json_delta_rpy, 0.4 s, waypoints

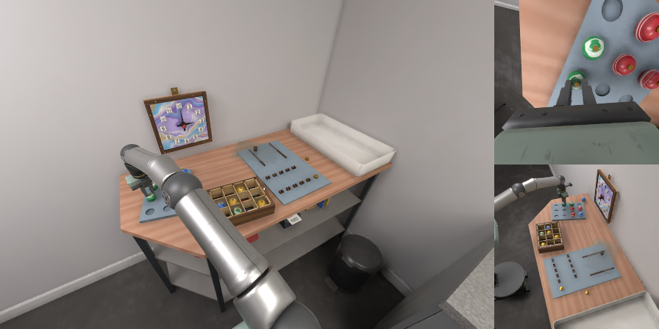R 752 216 63, 9 3 -100, 29 -96 0, 19. Camera 8 109 704, 69 -37 -62, -47 -88 0

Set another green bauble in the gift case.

{"arm": {"position": {"x": 0.3, "y": -0.1, "z": 0.2}, "grip": 0.07}}
